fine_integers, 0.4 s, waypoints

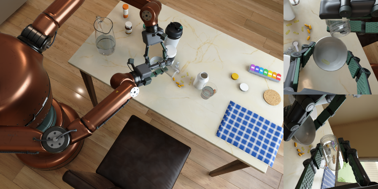R 616 510 197, 44 86 -28, 8 27 96, 44. L 562 534 148, 43 -30 -85, -57 -82 0, 82. Camera 781 -117 1209, -17 39 -91, 86 50 6
61597,51009,19691,4759,22384,16656,4373,56247,53437,14759,27426,-8617,7752,8219

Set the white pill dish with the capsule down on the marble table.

65424,49167,17397,13119,21521,17116,4059,55971,53262,14205,27677,-8079,7821,7649
